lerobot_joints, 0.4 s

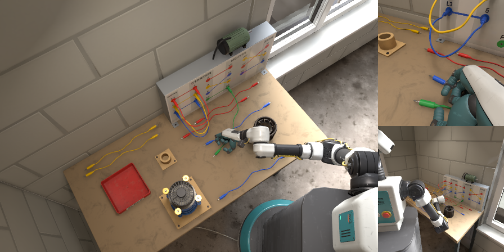R joints -8 27 107 15 -51 62, 465 -343 25, 35 42 -84, 77 -64 0, 11, tips 17 28 106, 17 66 108, 7 44 74, -10 41 65, -21 40 59. Torso joints 422. Base. Camera 486 140 1418, 10 -38 -92, -99 -14 -5
{"j1.pos": -7.6, "j2.pos": 26.7, "j3.pos": 107.0, "j4.pos": 15.3, "j5.pos": -50.7, "j6.pos": 62.4, "grip.pos": 12, "thumb_x.pos": 17.0, "thumb_y.pos": 28.2, "thumb_z.pos": 106.2, "index_x.pos": 17.3, "index_y.pos": 65.7, "index_z.pos": 108.1, "middle_x.pos": 6.5, "middle_y.pos": 43.7, "middle_z.pos": 74.0, "ring_x.pos": -9.6, "ring_y.pos": 40.7, "ring_z.pos": 65.5, "little_x.pos": -21.1, "little_y.pos": 39.6, "little_z.pos": 59.1, "t1.pos": 422.3, "forward.pos": 0.0, "left.pos": 0.0, "turn_left.pos": 0.0}

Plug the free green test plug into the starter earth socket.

{"j1.pos": -6.6, "j2.pos": 25.5, "j3.pos": 106.1, "j4.pos": 14.8, "j5.pos": -50.9, "j6.pos": 61.4, "grip.pos": 12, "thumb_x.pos": 17.0, "thumb_y.pos": 28.1, "thumb_z.pos": 106.2, "index_x.pos": 17.4, "index_y.pos": 65.0, "index_z.pos": 108.1, "middle_x.pos": 6.5, "middle_y.pos": 43.7, "middle_z.pos": 74.2, "ring_x.pos": -9.6, "ring_y.pos": 40.8, "ring_z.pos": 65.6, "little_x.pos": -20.9, "little_y.pos": 39.6, "little_z.pos": 59.1, "t1.pos": 422.3, "forward.pos": 0.1, "left.pos": -0.1, "turn_left.pos": 0.0}
